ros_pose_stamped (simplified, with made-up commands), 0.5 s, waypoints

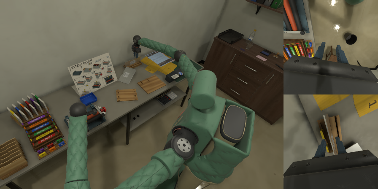R 911 -712 914, 0 0 -100, -94 34 0, 32. L 611 404 1105, -1 1 -100, -85 53 1, 36. Base. Camera 107 756 2052, 29 -63 -72, -86 -50 9
right_pose: {position: {x: 0.9107, y: -0.7120, z: 0.9142}, orientation: {x: 0.574, y: -0.819, z: 0.000, w: 0.001}}
right_gripper: {position: 0.0320}
left_pose: {position: {x: 0.6111, y: 0.4043, z: 1.1053}, orientation: {x: 0.484, y: -0.875, z: -0.005, w: 0.003}}
left_gripper: {position: 0.0361}
base: {forward: 0.0000, left: 0.0000, turn_left: 0.000}

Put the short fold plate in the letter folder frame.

right_pose: {position: {x: 0.9136, y: -0.7090, z: 0.8749}, orientation: {x: 0.571, y: -0.821, z: -0.027, w: 0.019}}
left_pose: {position: {x: 0.6113, y: 0.4044, z: 1.1051}, orientation: {x: 0.484, y: -0.875, z: -0.004, w: 0.004}}
